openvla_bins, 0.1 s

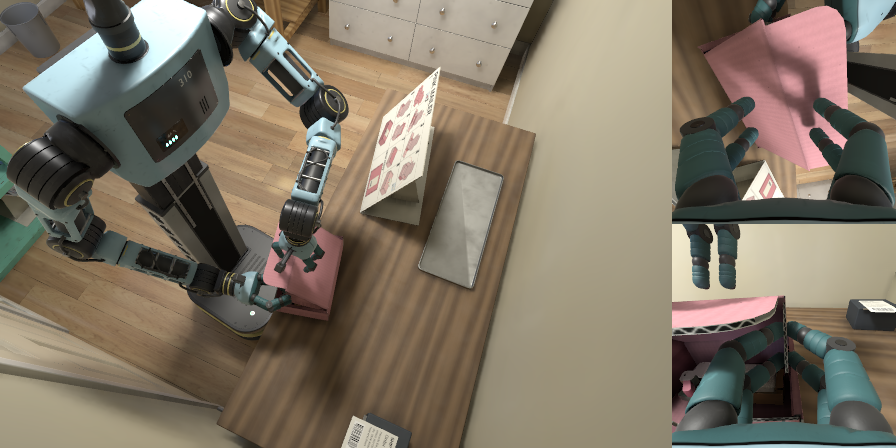R -126 186 1015, 98 19 -5, -19 89 -41, 0, tips 18 -5 130, 19 8 131, -19 9 131, -19 -4 129. L -97 80 990, -10 42 90, -87 -47 12, 57, tips 18 37 131, 19 -37 131, -19 -37 131, -19 37 131. Base. Camera 1113, 0 -46 -89

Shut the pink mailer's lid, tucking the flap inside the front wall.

128 128 128 128 128 128 0 128 128 128 128 128 128 128 128 128 128 128 128 128 129 130 133 114 127 132 128 128 128 128 128 128 128 128 128 128 128 128 128 128 128
